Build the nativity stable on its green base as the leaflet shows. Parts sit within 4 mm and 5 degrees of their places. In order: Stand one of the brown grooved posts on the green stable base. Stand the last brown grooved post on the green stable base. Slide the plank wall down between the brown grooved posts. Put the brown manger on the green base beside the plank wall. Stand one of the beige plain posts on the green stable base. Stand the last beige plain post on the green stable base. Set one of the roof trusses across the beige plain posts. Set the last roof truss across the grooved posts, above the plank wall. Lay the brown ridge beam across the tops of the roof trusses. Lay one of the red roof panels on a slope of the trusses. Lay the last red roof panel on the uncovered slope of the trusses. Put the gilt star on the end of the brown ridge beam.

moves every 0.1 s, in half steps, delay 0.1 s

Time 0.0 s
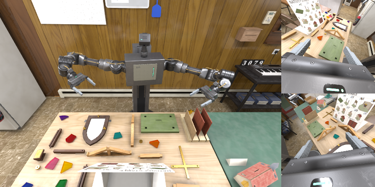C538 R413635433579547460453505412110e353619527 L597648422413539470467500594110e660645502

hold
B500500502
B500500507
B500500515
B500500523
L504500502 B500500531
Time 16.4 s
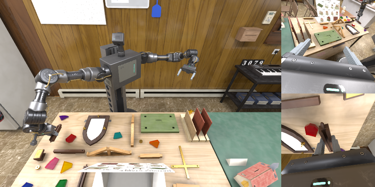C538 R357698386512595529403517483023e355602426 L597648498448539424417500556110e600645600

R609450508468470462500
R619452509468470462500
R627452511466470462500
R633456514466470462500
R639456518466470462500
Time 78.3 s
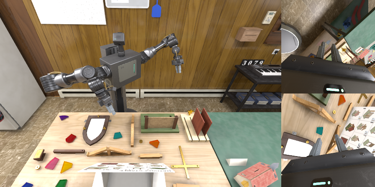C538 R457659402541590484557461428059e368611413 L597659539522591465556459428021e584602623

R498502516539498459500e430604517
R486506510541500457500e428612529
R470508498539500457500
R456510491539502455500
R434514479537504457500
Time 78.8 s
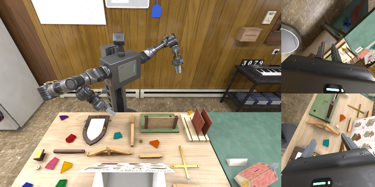C538 R454660404570571511545468417083e350637421 L597659539522591465556459428021e584602624

R414518469537508461500
R399520460535510467500
R387524456532514472500e455546565
R381524454526516480500e455502559
R375526454522516488500e459466551
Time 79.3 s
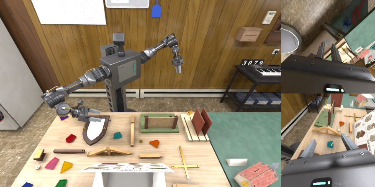C538 R434664396588544521532481407083e340654433 L597659539522591465556459428021e584602624

R375526454518516496500e469446534
R375528452514518502500e482442518
R375528452510518508500
R379528456508518512500
R402526467506514514500
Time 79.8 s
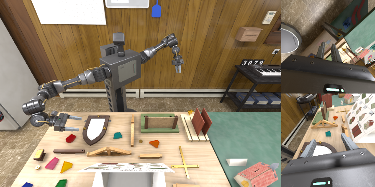C538 R402670385592537513516493402083e333643442 L597659539522591465556459428021e584602624

R428520475504510514500
R446518479504506512500e518448474
R450516479504506512500e518442480
R446518479502506514500e518442484
R436518477500506518500e518442486
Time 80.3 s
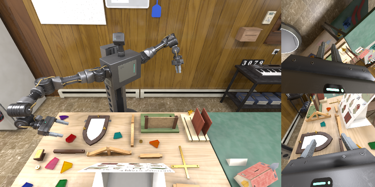C538 R381675378588546505507498400083e338627436 L597659539522591465556459428021e584602623

R430522477500506520500e518448488
R426524475500508524500e516458490
R414528469498508532500e520462486
R399534460495506542500e528462480
R395536458493500552500e536464471
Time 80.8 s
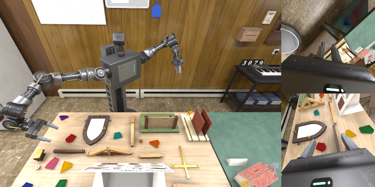C538 R365680372579561500502498400083e342618433 L597659539522591465556459428021e584602623

R405534459493496556500e541468467
R427532461493492558500
R445530461495488558500
R463528465497482554500
R478530472499480548500
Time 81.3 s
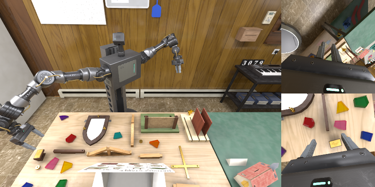C538 R343688361541591500511495401083e355609422 L597659539522591465556459428021e584602623

R486544478501484538500
R490558486502490526500
R492558492500494514500
R494544496
R496524500
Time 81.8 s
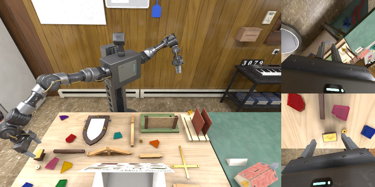C538 R341699357518598504522500402083e362611416 L597659539522591465556459428021e584602624

hold
R500500500
R500500500
hold
hold
